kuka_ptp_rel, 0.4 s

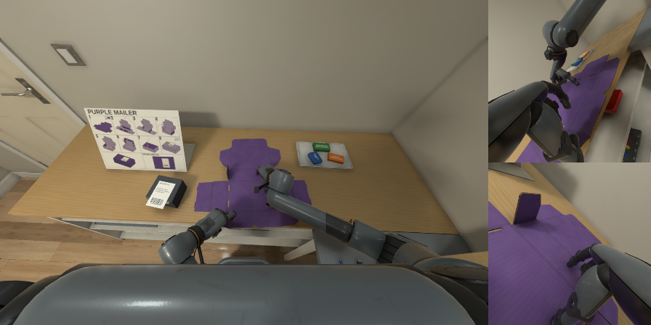R joints 14 37 -57 101 -1 -52 58, 497 -88 18, 2 1 -100, 97 23 3, 58, tips 15 -5 123, 28 96 125, 6 43 75, -13 40 67. L joints -36 39 -43 125 -13 -15 17, 294 74 50, 27 -22 -94, -71 61 -35, 28, tips 17 -15 108, 27 -77 109, 6 -44 75, -13 -41 67. Torso joints 767. Base. Head 0 55. Camera 119 1 711, 58 0 -82, 0 -100 0

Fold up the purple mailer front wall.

R: PTP_REL {A1 -0.16, A2 0.08, A3 -0.01, A4 0.20, A5 -0.22, A6 -0.05, A7 0.09}
R: GRIP(55.6)
R: SET_thumb({thumb_x 0.6, thumb_y 1.3, thumb_z 0.4})
L: PTP_REL {A1 -0.29, A2 -8.99, A3 -3.15, A4 -8.78, A5 -4.00, A6 8.50, A7 -4.70}
L: GRIP(28.1)
